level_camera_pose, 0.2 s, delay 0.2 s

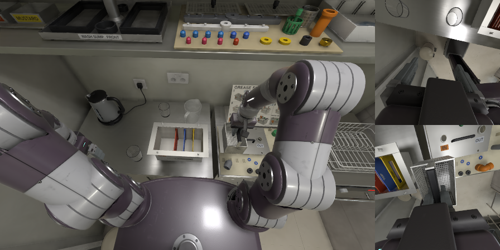R 235 602 357, 1 100 0, 100 -1 -5, 18. L -391 546 218, 0 100 0, 100 0 -3, 94. Base. Camera 903, 0 83 55, 100 0 0
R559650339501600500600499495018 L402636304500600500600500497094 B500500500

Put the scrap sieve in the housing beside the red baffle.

R532649343500600500600500495000 L402636304500600501600500497094
